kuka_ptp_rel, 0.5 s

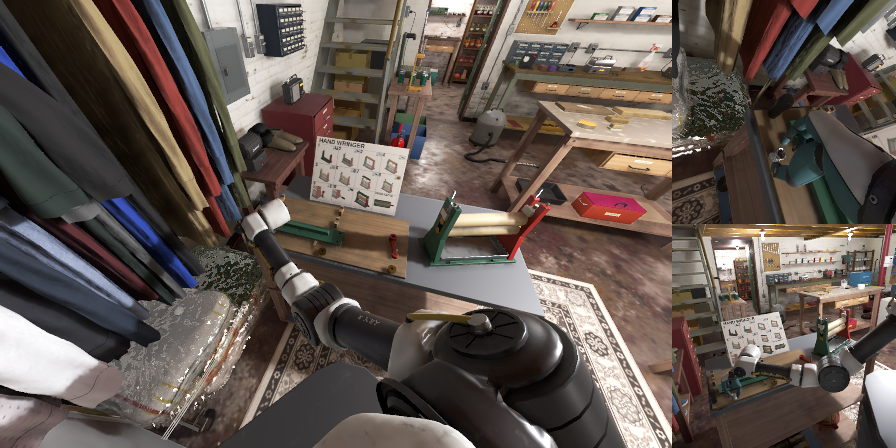R joints 41 -7 59 -12 -62 10, 660 -175 42, -1 0 -100, 100 -9 -1, 17, tips 15 24 124, 15 70 125, 6 44 74, -10 40 66, -22 39 60. Torso joints 346. Base. Head -35 43. Camera 78 -50 674, 57 -41 -71, -57 -82 2

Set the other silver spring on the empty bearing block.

PTP_REL {A1 0.00, A2 0.10, A3 -0.65, A4 0.04, A5 0.64, A6 0.09}
GRIP(17.7)
